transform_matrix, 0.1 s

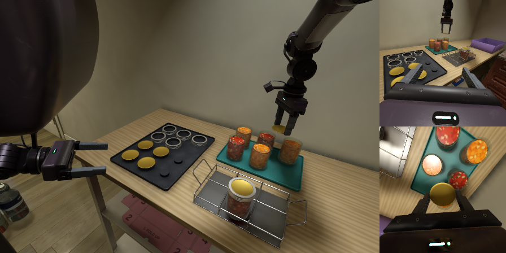R 302 -673 164, 0 1 -100, 98 -19 0, 66. L 249 -63 155, 12 -98 -18, -99 -12 0, 100. Base. Camera -192 -202 476, 85 -21 -48, -22 -98 3
right matrix: 0.186 0.983 0.000 0.302 0.983 -0.186 0.007 -0.673 0.007 -0.001 -1.000 0.164; gripper: 0.066
left matrix: 0.021 -0.993 0.118 0.249 -0.175 -0.120 -0.977 -0.063 0.984 0.000 -0.176 0.155; gripper: 0.100
base: 0.000 0.000 0.000

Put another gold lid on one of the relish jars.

right matrix: 0.202 0.979 -0.004 0.302 0.979 -0.202 -0.003 -0.684 -0.004 -0.004 -1.000 0.158; gripper: 0.064
left matrix: 0.021 -0.993 0.118 0.248 -0.174 -0.120 -0.977 -0.062 0.984 0.000 -0.176 0.155
